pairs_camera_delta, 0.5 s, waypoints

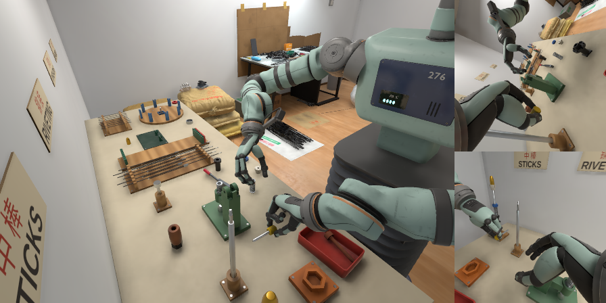R 78 66 621, 39 92 -2, -82 34 -46, 35, tips 12 15 105, 18 63 105, 3 63 105. L 100 163 513, -32 79 52, 51 61 -61, 4, tips 13 -28 104, 14 -52 105, 5 -38 52. Camera 578, -4 -85 -53

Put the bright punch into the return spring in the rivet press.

R: position x=-184 y=-29 z=+55 rotation rx=+9.1 ry=-1.4 rz=+6.7 grip=+1 thumb thumb_x=+0 thumb_y=+0 thumb_z=+0 middle middle_x=+0 middle_y=+1 middle_z=+0 | L: position x=+0 y=+0 z=+0 grip=-4 thumb thumb_x=+1 thumb_y=-8 thumb_z=-2 index index_x=+1 index_y=+8 index_z=-3 middle middle_x=+0 middle_y=+0 middle_z=+0
